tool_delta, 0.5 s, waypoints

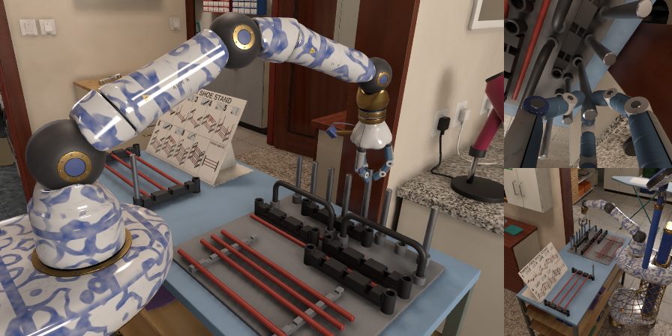R 297 389 869, 14 98 12, 72 -18 67, 9, tips 0 -13 145, 11 7 145, -11 6 145. Base. Camera 1366, 1 40 92, 100 -2 0

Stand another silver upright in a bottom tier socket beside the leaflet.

R550467426500500501505t500521487i473484478m527484477 B500500500
